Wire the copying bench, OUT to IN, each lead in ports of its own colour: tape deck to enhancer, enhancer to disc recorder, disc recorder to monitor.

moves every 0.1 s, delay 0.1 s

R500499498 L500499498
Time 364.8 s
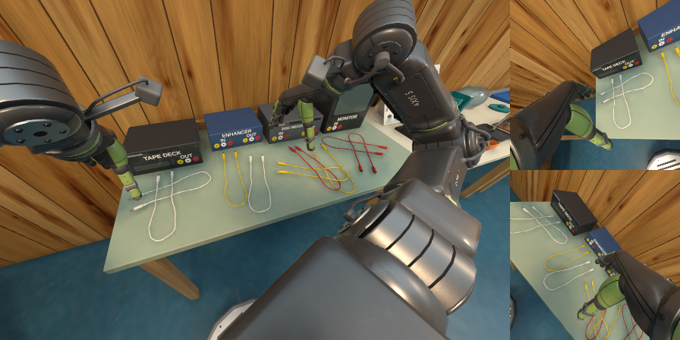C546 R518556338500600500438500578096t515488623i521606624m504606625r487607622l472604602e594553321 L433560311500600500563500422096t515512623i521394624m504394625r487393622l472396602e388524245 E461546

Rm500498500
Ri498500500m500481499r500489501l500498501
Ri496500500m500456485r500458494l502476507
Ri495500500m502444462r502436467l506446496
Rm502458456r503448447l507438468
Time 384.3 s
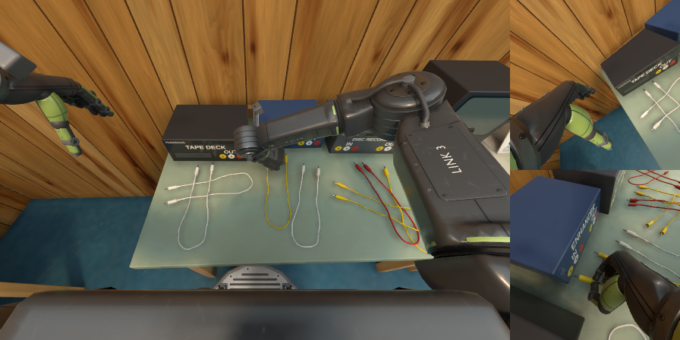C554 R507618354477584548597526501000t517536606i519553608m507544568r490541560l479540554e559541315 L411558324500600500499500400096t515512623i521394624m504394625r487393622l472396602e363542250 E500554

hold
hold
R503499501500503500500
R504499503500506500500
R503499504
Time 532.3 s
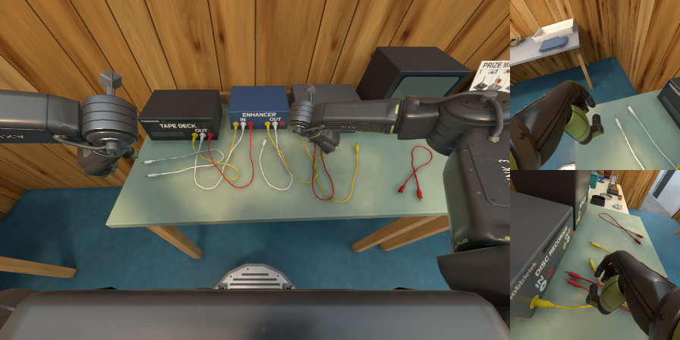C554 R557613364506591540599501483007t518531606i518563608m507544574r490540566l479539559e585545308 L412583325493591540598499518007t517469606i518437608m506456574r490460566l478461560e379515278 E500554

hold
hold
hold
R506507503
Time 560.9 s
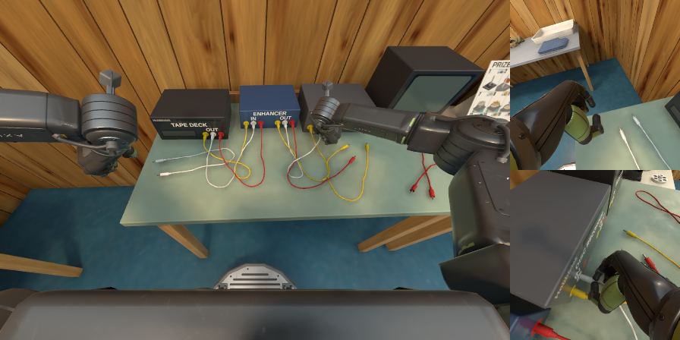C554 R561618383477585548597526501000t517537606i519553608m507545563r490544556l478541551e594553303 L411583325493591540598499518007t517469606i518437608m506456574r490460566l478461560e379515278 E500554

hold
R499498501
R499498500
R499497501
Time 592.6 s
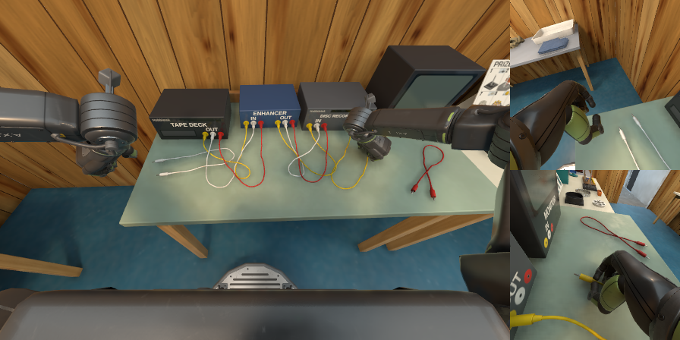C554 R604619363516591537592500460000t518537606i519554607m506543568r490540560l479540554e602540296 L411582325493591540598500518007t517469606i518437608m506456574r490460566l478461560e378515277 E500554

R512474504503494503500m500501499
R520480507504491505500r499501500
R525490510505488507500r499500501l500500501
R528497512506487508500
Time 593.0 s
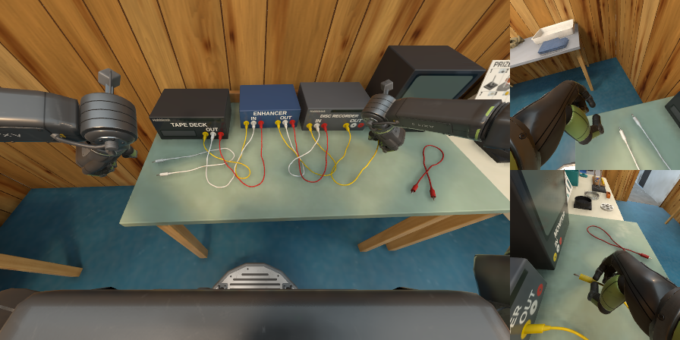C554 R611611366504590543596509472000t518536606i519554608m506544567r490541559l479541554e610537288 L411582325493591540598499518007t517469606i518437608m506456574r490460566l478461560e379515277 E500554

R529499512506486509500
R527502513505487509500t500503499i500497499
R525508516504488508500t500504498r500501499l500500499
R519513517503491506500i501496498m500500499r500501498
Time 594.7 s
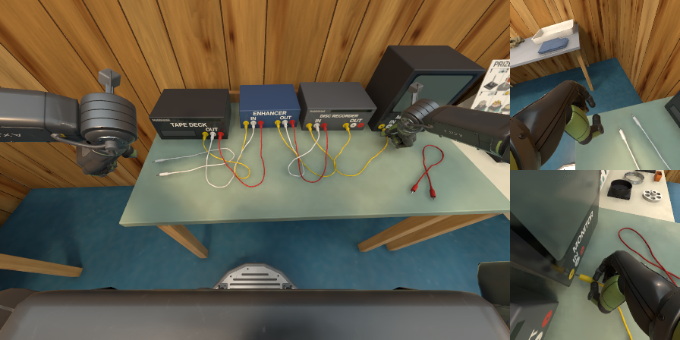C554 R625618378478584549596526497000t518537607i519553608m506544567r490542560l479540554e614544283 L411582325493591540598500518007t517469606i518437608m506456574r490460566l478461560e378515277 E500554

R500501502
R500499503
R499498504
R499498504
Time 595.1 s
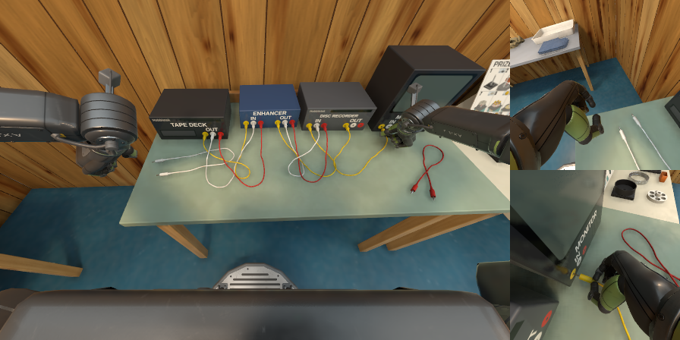C554 R625619379477585548597526500000t517537607i519553608m506544567r490542560l479540554e613544284 L411582325493591540598500518007t517469606i518437608m506456574r490460566l478461560e378515277 E500554

Rm500500501l500500501
Rt501504498i501496498l501500500
Rm500500499r500500499l500500499
Rt501505497i501495497m500500498r500501498
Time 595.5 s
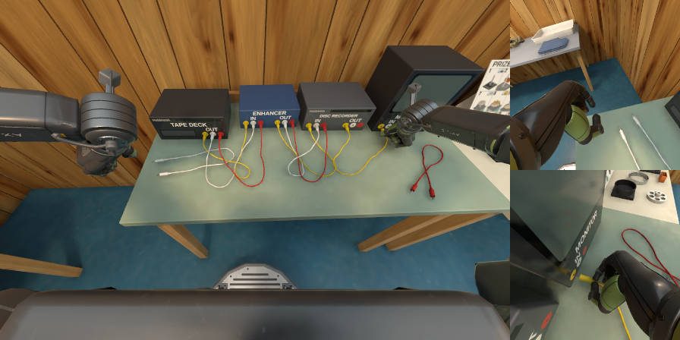C554 R625620379477585548597526500000t517537606i519553608m506544568r490542560l479540554e613544285 L411582325493591540598500518007t517469606i518437608m506456574r490460566l478461560e378515278 E500554

Rm500500497r500501497l500501498
Rt501506497i501494497
Rm500501498r500501498l500501498
Rm500501498
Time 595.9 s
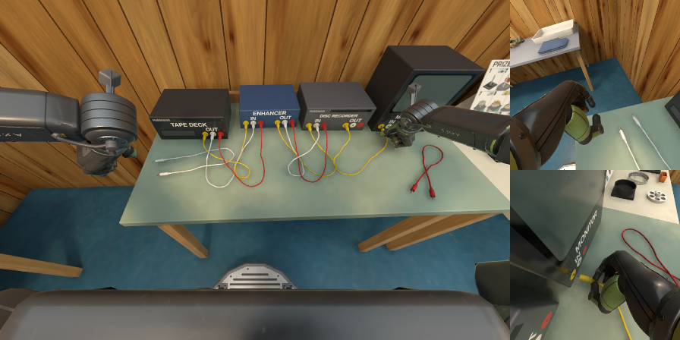C554 R626620379477585548597526500000t517537606i519553608m507545564r490543557l478542552e613544285 L411582325493591540598500518007t517469606i518437608m506456574r490460566l478461560e378515278 E500554

hold
R497497500
R497496498
R499496495
R500496492500501500500t501504498i501496498
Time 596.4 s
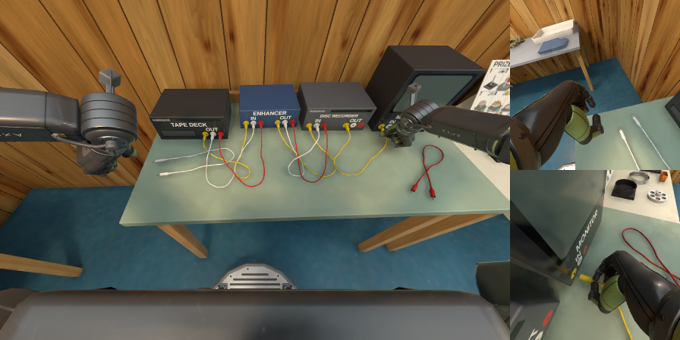C554 R625619379477584548597526500000t517537606i519553608m507545563r490543556l478542551e614544283 L411582325493591540598500518007t517469606i518437608m506456574r490460566l478461560e378515277 E500554

R500495493500502500500t501503499i501497499m500500502r500499501l501499501
R500496495500502500500m500499503r500499502l501499502
R499497498500502500500i500497498m500499504r500499503l501499503
R499497499
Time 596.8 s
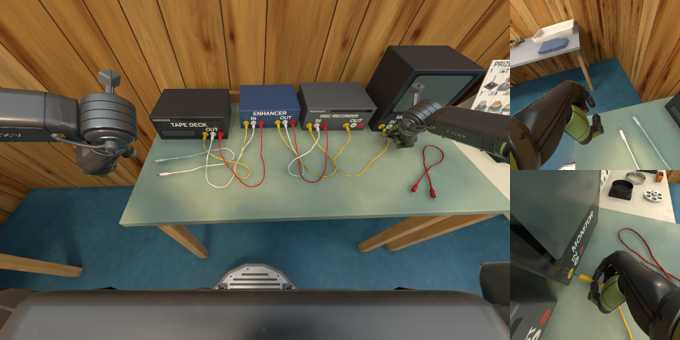C554 R625618376478584549596526498000t518537607i519553609m507544565r490542558l479541553e615543282 L411582325493591540598500518007t517469606i518437608m506456574r490460566l478461560e378515277 E500554

hold
hold
hold
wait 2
R500501502500499500500
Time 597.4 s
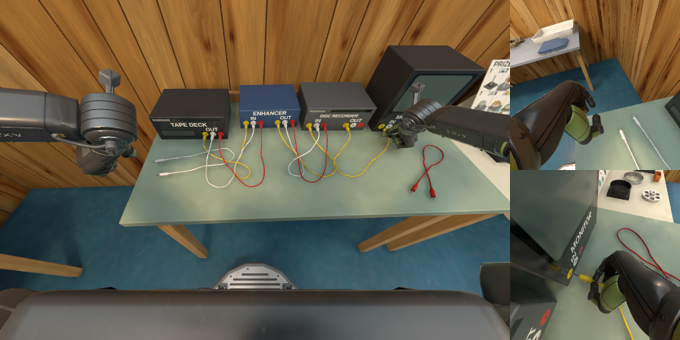C554 R625618376478585549596526497000t518537607i519553608m507544567r490542560l479540554e615543282 L411582325493591540598500518007t517469606i518437608m506456574r490460566l478461560e378515277 E500554

R500504504499498500500
R500503504499498500500
R500500504
R499499504
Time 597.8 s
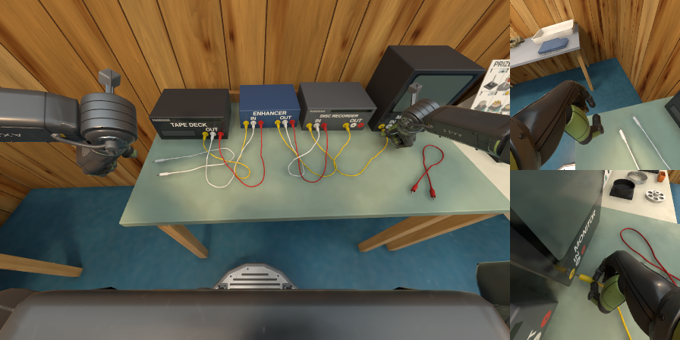C554 R625619379477585547596526499000t518537607i519553608m507544567r490542560l479540554e613544284 L411582325493591540598500518007t517469606i518437608m506456574r490460566l478461560e378515277 E500554

R499498503
R499497503i501496498m500500501
Rt501504498
Rt501505498i501495498m500500499r500500499l500500499
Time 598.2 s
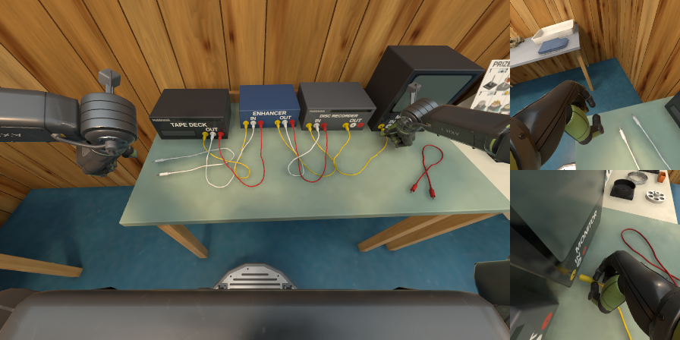C554 R626619379477585547597526499000t517537607i519553608m507544568r490542560l479540554e612545286 L411582325493591540598500518007t517469606i518437608m506456574r490460566l478461560e378515278 E500554

Ri501495497m500501498r500500498
Rt501506497i501494497m500500497l500501498
Rm500500497r499501498
Rm500500498r499501498l500501498
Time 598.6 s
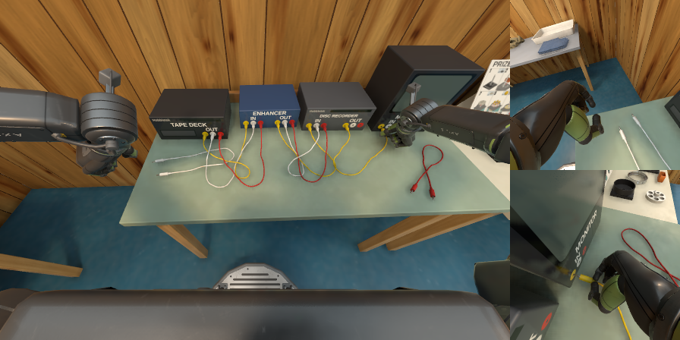C554 R626620379477585547597526499000t517537607i519553608m507544565r490542558l478541552e612545285 L411582325493591540598500518007t517469606i518437608m506456574r490460566l478461560e378515278 E500554

Rm500501498
R498497502
R498497500
R498497497501500500500
R499496494
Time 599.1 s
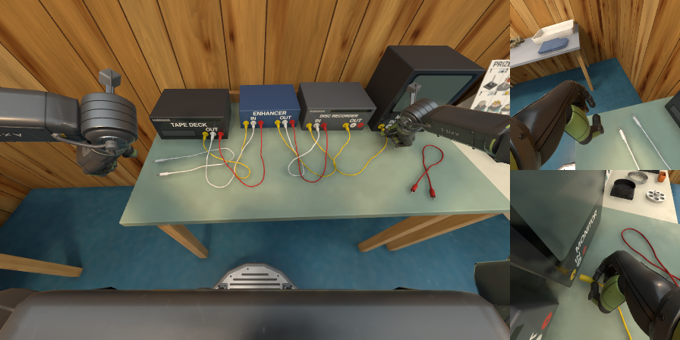C554 R625619379477585548596526499000t517537607i519553608m507545563r490543556l478542551e613544285 L411582325493591540598500518007t517469606i518437608m506456574r490460566l478461560e378515278 E500554

R500495492500501500500i501495497
R499495493t501504498i501497498m500500501
R499496496501501500500t501503498m500499503r500499502l501499502
R500497498m500499504r500499503
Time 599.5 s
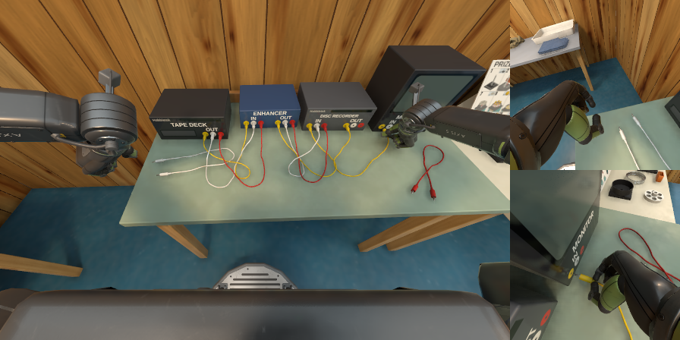C554 R625618376478585548596526498000t517537607i519553608m507545563r490543556l478542551e615543282 L411582325493591540598500518007t517469606i518437608m506456574r490460566l478461560e378515277 E500554

R500497499500501500500l501499503
Rm500500502
hold
hold
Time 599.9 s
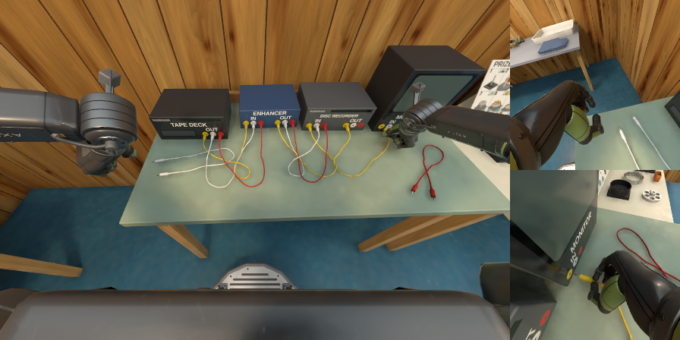C554 R625618376478585549596526497000t518537606i520553608m507544567r490542560l479540554e615543282 L411582325493591540598500518007t517469606i518437608m506456574r490460566l478461560e378515277 E500554

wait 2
R499501502498500500500
R499504504497499500500
R499503505
R499500504
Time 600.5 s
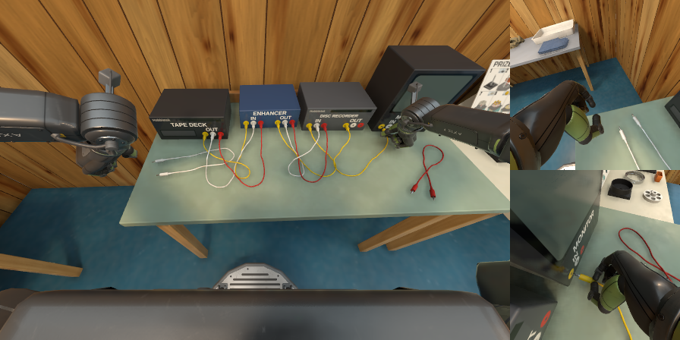C554 R625619378478586546596526497000t518537606i520553608m507544567r490542560l479540554e613544285 L411582325493591540598500518007t517469606i518437608m506456574r490460566l478461560e378515277 E500554

R499498504
R499498503
R500498502
hold
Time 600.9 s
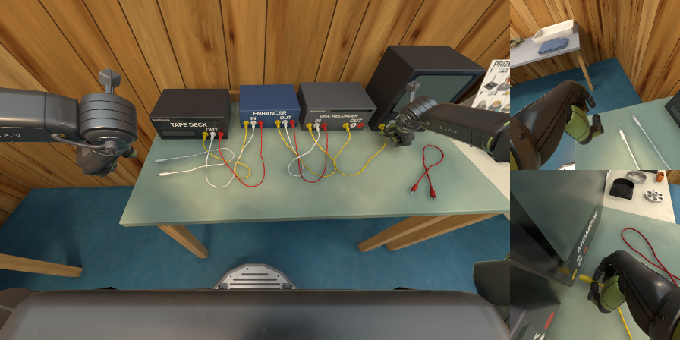C554 R625619380478586546596526497000t517537606i520553608m507544567r490542560l479540554e612545286 L411582325493591540598500518007t517469606i518437608m506456574r490460566l478461560e378515277 E500554

R499498500500500500500r500500501
Rt500505498i500496498r501500500
Rm500500499r500500499l500500499
Rt501506498i501495498m500500498r500500498l500501498
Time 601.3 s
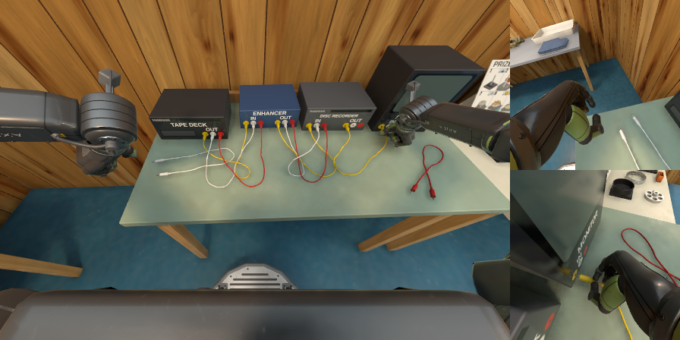C554 R625619380478586546596526497000t517537606i519553608m507544567r490542560l479540554e612545286 L411582325493591540598500518007t517469606i518437608m506456574r490460566l478461560e378515277 E500554

Rt501506497i501495497m500500497r500501497
Ri501494497l500501498
R499498500t501507496i501493496m500501498r500501498
R499496501503502500500
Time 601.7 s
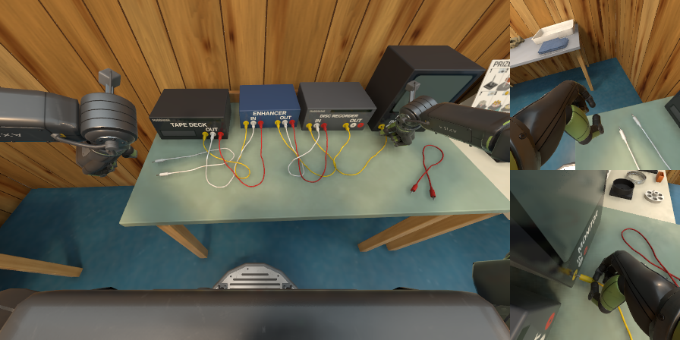C554 R625619380478586546596526497000t517537607i519553608m507544564r490543557l478541552e612545286 L411582325493591540598500518007t517469606i518437608m506456574r490460566l478461560e378515277 E500554

R499494502505503500500t501508496
R499494504t501509495i501492495m500500499
R498495506t502510495i502491495
R497496508i502491495
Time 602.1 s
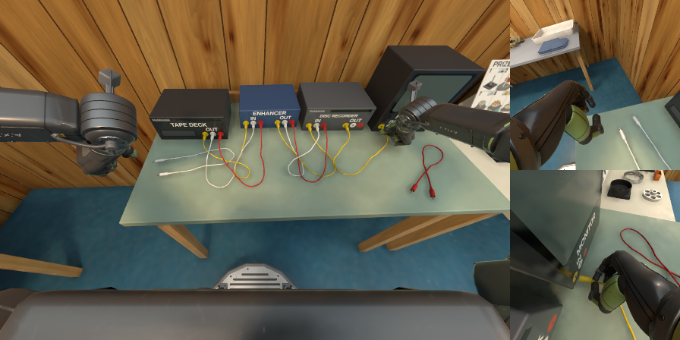C554 R625618381479584550596526495000t517537607i520553608m507545563r490543556l478542551e612544287 L411582325493591540598500518007t517469606i518437608m506456574r490460566l478461560e378515278 E500554

R497498508
R494495512502499500500l500500499
R493494513
hold
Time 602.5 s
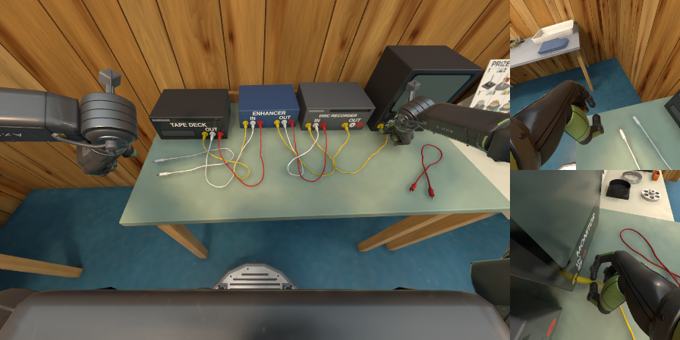C554 R626619382480585550596526494000t518535607i525552607m507545563r490543556l478542551e610545289 L411582326493591540598500518007t517469606i518437608m506456574r490460566l478461560e378515278 E500554

hold
hold
R492493511e495496506
R490493510
R490492511
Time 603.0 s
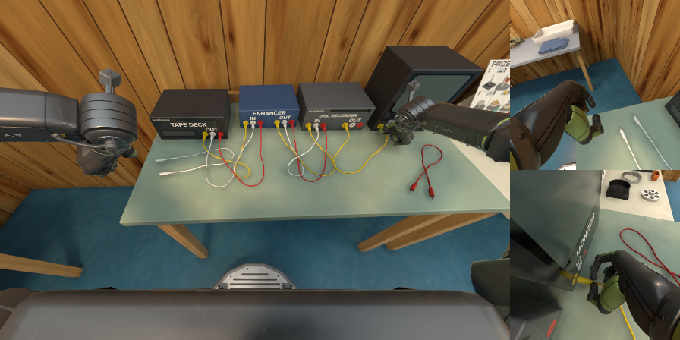C554 R626619381481584550596526493000t518535607i525552607m507545563r490543556l478541551e610544288 L411582326493591540598500518007t517469606i518437608m506456574r490460566l478461560e378515278 E500554

R491493512
R495500507t503508496i497498500
R496504506t504508497i498498501l501500501
R498506502i498496499m500500501
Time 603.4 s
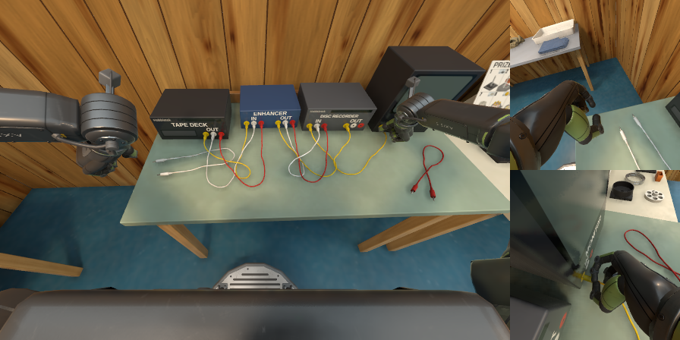C554 R625616385480583552596526496000t515540605i521549605m507545563r490543556l478541551e610544289 L411582325493591540598499518007t517469606i518437608m506456574r490460566l478461560e379515278 E500554

R498506500i500494498
Rt504508497i501493497
R499507498m500500499
Rm500500499
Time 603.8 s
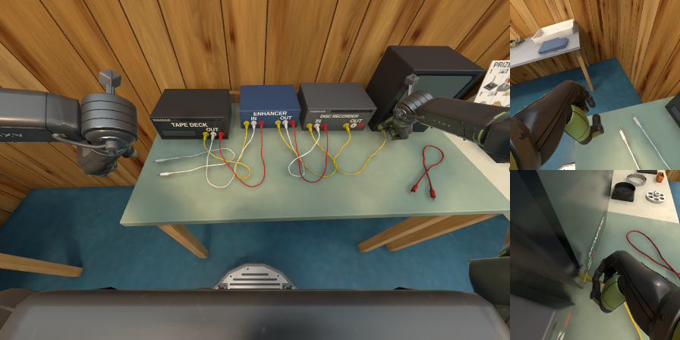C554 R624616386480583551596526496000t515540605i520549606m507545564r490543556l478541551e609544290 L411582325493591540598499518007t517469606i518437608m506456574r490460566l478461560e379515278 E500554

R500499499500500500500
hold
Rt504508496i501494496
hold
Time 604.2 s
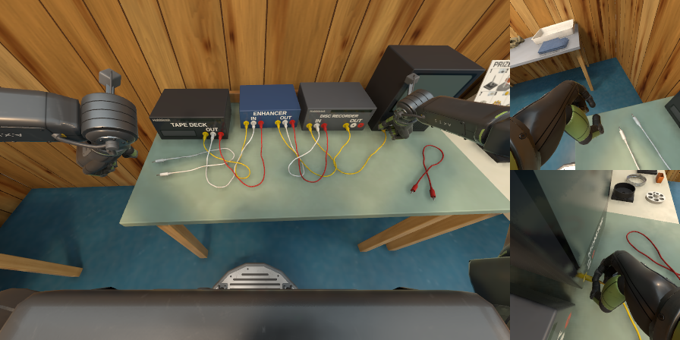C554 R624615386480583551596526496000t515540606i520549607m507545563r490543556l478541551e609544289 L411582325493591540598500518007t517469606i518437608m506456574r490460566l478461560e378515277 E500554

Ri501495496
Rt503507496i501496496
Rt503501498i500502499m500499503r500499502l500500501
R500499498t502492501i499512501m500499506r500497506l501498506
R500496497t502487502i499516502m500497509r500496506l501498505
